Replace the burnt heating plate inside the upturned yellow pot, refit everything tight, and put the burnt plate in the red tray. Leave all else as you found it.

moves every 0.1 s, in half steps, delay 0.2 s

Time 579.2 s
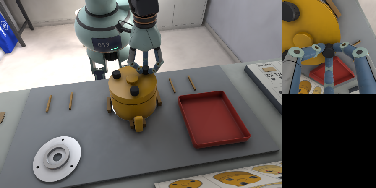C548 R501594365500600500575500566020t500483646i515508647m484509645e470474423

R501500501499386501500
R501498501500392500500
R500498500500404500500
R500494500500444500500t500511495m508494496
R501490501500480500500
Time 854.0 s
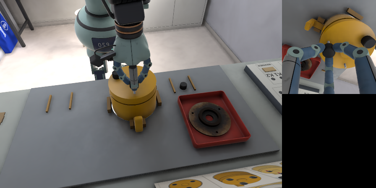C548 R493588342500600500488500599020t500482646i515508646m484510646e468480413

R500510500
R500510500
R500510500
R500512500
R500512500
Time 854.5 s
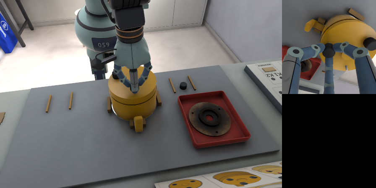C548 R493591342500600500488500599020t500482646i515508646m484510646e468482412

R500512500
R500510500
R500506500
R500504500
hold
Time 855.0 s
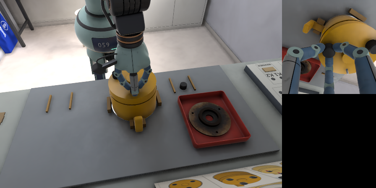C548 R493593342500600500488500599020t500482646i515508646m484510645e468483411

R501502499
hold
R501504499
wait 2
R500504500500518500500
R500504500500540500500
R501504499500566500500
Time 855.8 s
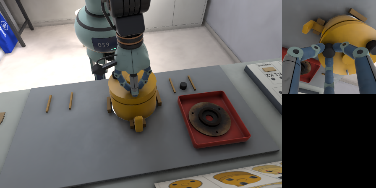C548 R493594342500600500490500599020t500482646i515508646m484510645e469483411

R501502499500588500500
R500502500501606499500
R500502500500614497500
R500502500500618500500t500510496i487495494m510492495
R500502500500618500500
